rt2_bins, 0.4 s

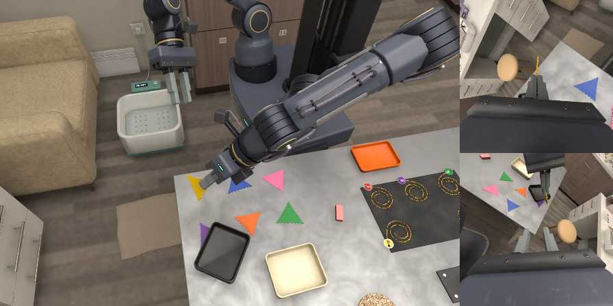R 394 140 199, 9 77 -64, 81 31 50, 28. L 403 350 136, 61 -14 -78, -74 -44 -50, 1. Camera 481 708 785, -20 -53 -83, -94 35 0

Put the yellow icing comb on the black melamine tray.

0 125 115 132 129 127 129 42 131 157 119 165 139 172 255
